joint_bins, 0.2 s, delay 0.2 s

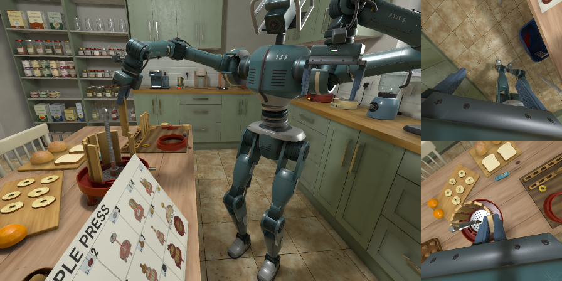R joints 109 34 -113 68 -99 86 -87, 621 -338 344, 22 -41 -89, -88 -48 0, 10. L joints 126 73 -97 122 114 -107 52, 329 307 419, 0 0 -100, 0 -100 0, 110. Torso joints 466. Base. Camera 960 465 490, -68 -64 -35, -69 72 2

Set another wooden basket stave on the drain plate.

118 124 126 122 125 120 131 0 128 128 128 128 128 128 128 255 128 128 128 128
